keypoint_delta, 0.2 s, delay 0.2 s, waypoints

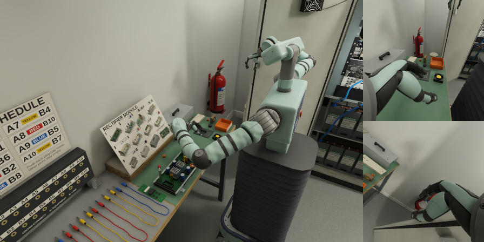R 454 624 1520, 0 100 0, -74 0 67, 39, tips 13 14 105, 20 64 106, 5 65 105. L 82 845 1109, 71 70 2, 3 0 -100, 53, tips 12 -7 105, 20 -72 106, 6 -72 106. Base. Camera 995, -2 57 82, 100 4 0

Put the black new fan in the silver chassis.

R500500500500500500500500500t500500500m500499500 L566520625456501431520499429t500500500i500500500m500500500 B500499500
